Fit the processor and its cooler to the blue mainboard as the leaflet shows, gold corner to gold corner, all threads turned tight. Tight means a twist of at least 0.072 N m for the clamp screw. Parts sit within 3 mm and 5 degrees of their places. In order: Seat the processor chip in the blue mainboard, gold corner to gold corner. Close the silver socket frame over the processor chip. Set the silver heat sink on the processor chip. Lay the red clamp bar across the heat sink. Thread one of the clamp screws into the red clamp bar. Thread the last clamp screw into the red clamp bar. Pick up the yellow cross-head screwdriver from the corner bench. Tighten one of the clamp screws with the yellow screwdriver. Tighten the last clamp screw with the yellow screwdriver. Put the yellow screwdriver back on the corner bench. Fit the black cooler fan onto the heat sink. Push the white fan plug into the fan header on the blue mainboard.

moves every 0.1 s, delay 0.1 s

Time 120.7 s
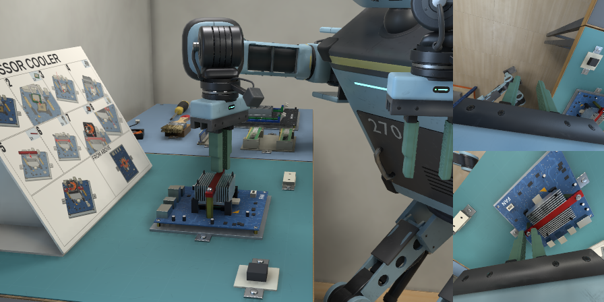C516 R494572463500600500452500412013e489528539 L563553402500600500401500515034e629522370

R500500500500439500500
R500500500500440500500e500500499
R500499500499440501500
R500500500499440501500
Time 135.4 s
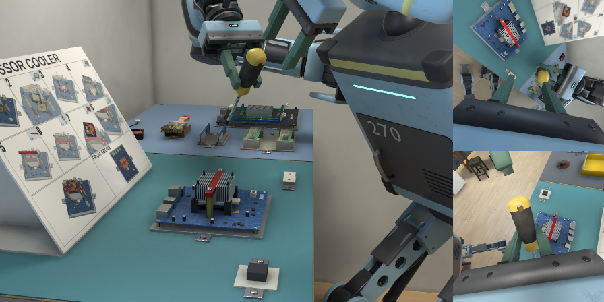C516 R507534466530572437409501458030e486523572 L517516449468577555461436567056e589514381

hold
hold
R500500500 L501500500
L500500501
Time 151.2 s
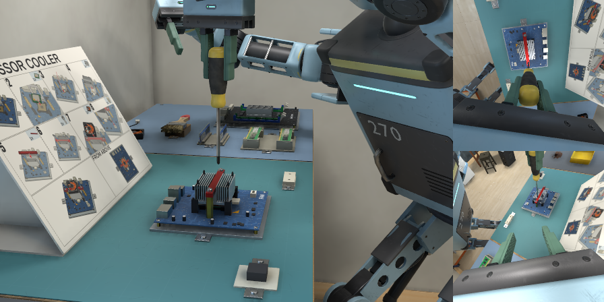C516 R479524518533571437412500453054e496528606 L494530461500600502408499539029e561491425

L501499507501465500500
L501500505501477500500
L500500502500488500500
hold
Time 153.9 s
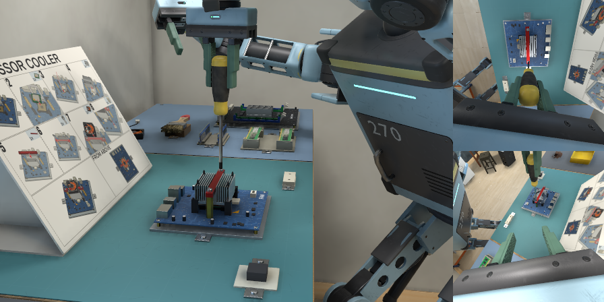C516 R479524518533571437412500453054e496528606 L495533463500600502412499547029e560493424

L501502500500548500500
L500502500500548499500
L500502500500548499500e496507500
L501502500500548499500
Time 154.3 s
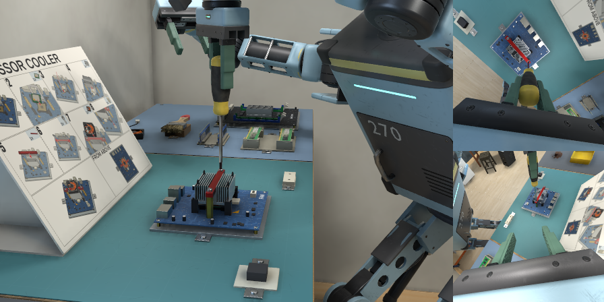C516 R479524518533571437412500453054e496528606 L495533463501600501462499593029e559496423

L501502500500549499500
L501502499500548499500e497507499
L500502499500543499500
L500502500500537499500
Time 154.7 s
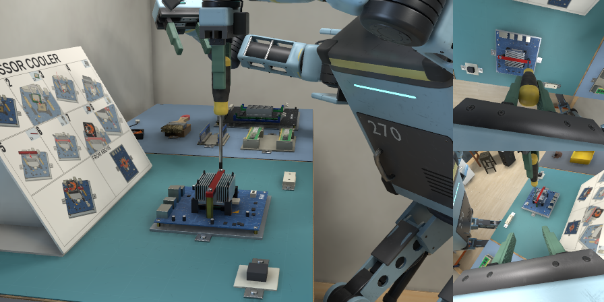C516 R479524518533571437412500453054e496528606 L496533463502600500529499596029e557499423

L500502500500531499500
L500502500500527499500e499503500
L501502500500525499500
L501502500500525499500
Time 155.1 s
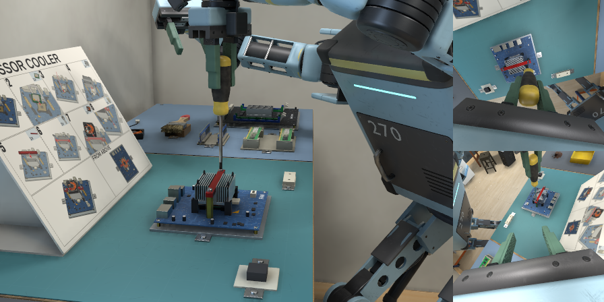C516 R479524518533571437412500453054e496528606 L495533463502600499566499575029e556500423

L500502500500525499500
L500502500500525499500
L500502500500525499500e500501500
L500502500500525499500
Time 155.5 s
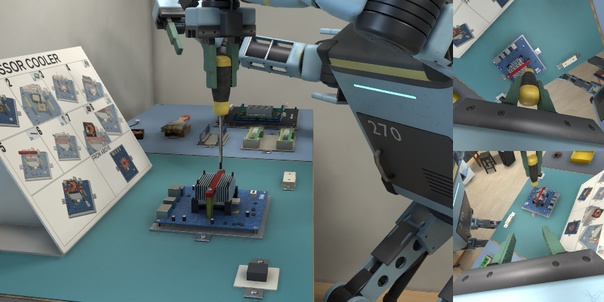C516 R479524518533571437412500453054e496528606 L495533463501600499588499548029e556502423

L500502500500525500500
L500502500500525500500
L500502500500525499500
L500502500500525499500
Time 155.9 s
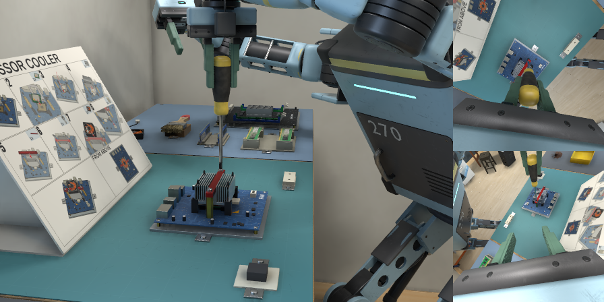C516 R479524518533571437412500453054e496528606 L495533463501600498599500515029e556502422

L500502500500525500500
L500502500500524500500e500500499
L500502500500519499500
L500502500500513499500
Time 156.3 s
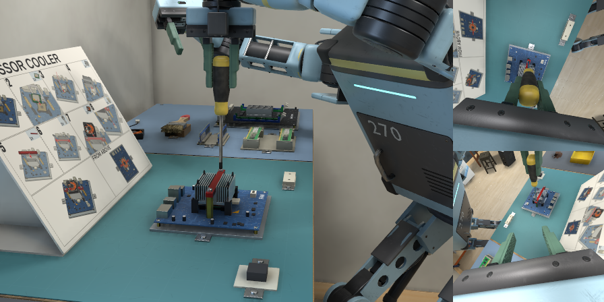C516 R479524518533571437412500453054e496528606 L495533463500600498598500483029e555503422

L500502500500510500500
L500502500500510500500
L500502500500510500500
L500502501499510499500
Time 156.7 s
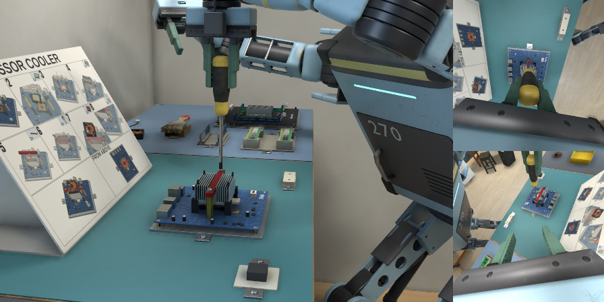C516 R479524518533571437412500453054e496528606 L495533463500600498595500470029e555504422

L500502500500510499500
L500502500500510500500
L500502500500509500500e501498499
L500502500500509500500
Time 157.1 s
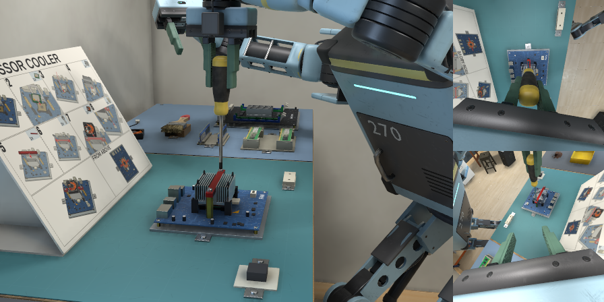C516 R479524518533571437412500453054e496528606 L495533463499600498591500459029e555504422

L500502500500510499500e502496500
L500502500500510499500
L500502500500510500500
L500502500500510500500
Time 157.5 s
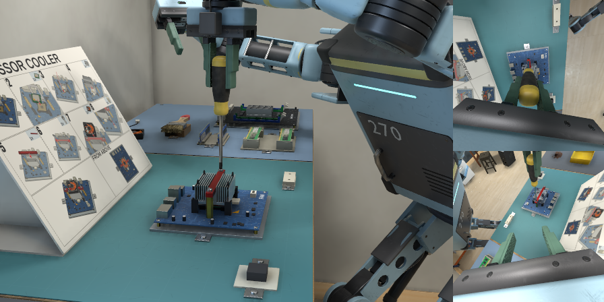C516 R479524518533571437412500453054e496528606 L495533463499600498586500449029e556502422

L500502500500510500500
L500502501499510500500e500499501
L500502501499510499500
L500502500500510499500
